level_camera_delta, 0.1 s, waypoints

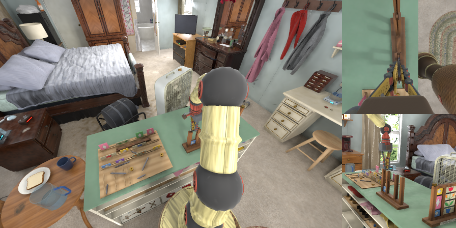R 172 715 601, 10 99 5, 41 0 -91, 8. Base. Camera 950, 0 69 72, 100 0 0

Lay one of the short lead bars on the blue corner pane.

R501503501497500506492 B501500500
